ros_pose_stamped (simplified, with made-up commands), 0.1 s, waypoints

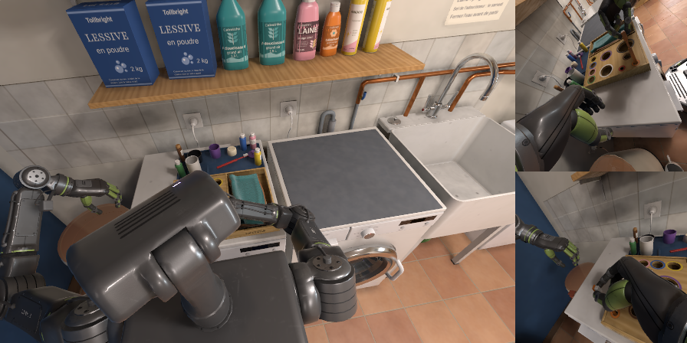R 381 183 166, -10 81 -58, 99 13 0, 0, tips 15 37 123, 16 57 125, 7 44 67, -10 42 59, -22 40 53. L 463 388 133, -1 0 -100, -38 92 0, 42, tips 15 -19 125, 21 -75 125, 4 -76 126, -13 -76 122, -27 -77 110. Base. Camera -106 -72 788, 69 -8 -72, -16 -99 -5
right_pose: {position: {x: 0.3812, y: 0.1832, z: 0.1659}, orientation: {x: -0.586, y: -0.669, z: -0.303, w: 0.343}}
right_gripper: {position: 0.0000}
right_thumb: {thumb_x: 0.0152, thumb_y: 0.0365, thumb_z: 0.1234}
right_index: {index_x: 0.0160, index_y: 0.0574, index_z: 0.1245}
right_middle: {middle_x: 0.0067, middle_y: 0.0436, middle_z: 0.0669}
right_ring: {ring_x: -0.0096, ring_y: 0.0417, ring_z: 0.0587}
right_little: {little_x: -0.0216, little_y: 0.0403, little_z: 0.0532}
left_pose: {position: {x: 0.4634, y: 0.3881, z: 0.1334}, orientation: {x: 0.195, y: -0.981, z: -0.001, w: 0.003}}
left_gripper: {position: 0.0416}
left_thumb: {thumb_x: 0.0153, thumb_y: -0.0187, thumb_z: 0.1247}
left_index: {index_x: 0.0211, index_y: -0.0749, index_z: 0.1253}
left_middle: {middle_x: 0.0037, middle_y: -0.0756, middle_z: 0.1258}
left_ring: {ring_x: -0.0125, ring_y: -0.0760, ring_z: 0.1219}
left_little: {little_x: -0.0274, little_y: -0.0772, little_z: 0.1096}
base: {forward: 0.0000, left: 0.0000, turn_left: 0.000}

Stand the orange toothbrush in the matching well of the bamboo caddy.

right_pose: {position: {x: 0.3814, y: 0.1831, z: 0.1643}, orientation: {x: -0.586, y: -0.668, z: -0.303, w: 0.343}}
right_thumb: {thumb_x: 0.0152, thumb_y: 0.0391, thumb_z: 0.1227}
right_index: {index_x: 0.0169, index_y: 0.0546, index_z: 0.1237}
right_middle: {middle_x: 0.0066, middle_y: 0.0436, middle_z: 0.0671}
right_ring: {ring_x: -0.0097, ring_y: 0.0418, ring_z: 0.0586}
right_little: {little_x: -0.0214, little_y: 0.0403, little_z: 0.0531}
left_pose: {position: {x: 0.4630, y: 0.3881, z: 0.1335}, orientation: {x: 0.199, y: -0.980, z: -0.003, w: 0.002}}
left_thumb: {thumb_x: 0.0150, thumb_y: -0.0191, thumb_z: 0.1248}
left_index: {index_x: 0.0210, index_y: -0.0741, index_z: 0.1253}
left_middle: {middle_x: 0.0038, middle_y: -0.0749, middle_z: 0.1257}
left_ring: {ring_x: -0.0125, ring_y: -0.0761, ring_z: 0.1218}
left_little: {little_x: -0.0273, little_y: -0.0774, little_z: 0.1095}
base: {forward: -0.0001, left: 0.0001, turn_left: 0.000}
